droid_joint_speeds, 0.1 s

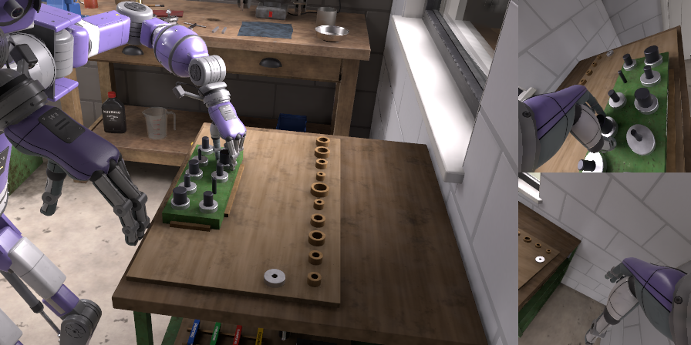R joints 29 116 21 112 104 -66 32, 457 -337 325, 0 0 -100, 100 0 0, 96, tips 15 -12 123, 21 106 124, 4 106 125, -13 107 122. L joints 107 85 -91 120 88 -43 -7, 440 285 56, -1 0 -100, -77 64 0, 28, tips 15 -17 124, 14 -75 126, 7 -45 63, -11 -43 56. Torso joints 412. Base. Camera 742 -783 690, -17 84 -51, 97 22 4

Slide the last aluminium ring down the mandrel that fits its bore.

[0.00, 0.00, 0.00, 0.00, 0.00, 0.00, 0.00, 0.00, 0.000, 0.000, 0.000, 0.000, 0.000, 0.000, 0.000, 0.000, 0.000, 0.000, 0.000, 0.000, 0.16, 0.03, 0.22, 0.06, 0.17, -0.32, 0.04, 0.64, 0.000, 0.000, 0.000, 0.000, 0.014, 0.000, 0.000, 0.002, 0.013, 0.010, 0.022, 0.013, 0.000, 0.000, 0.000, 0.00]
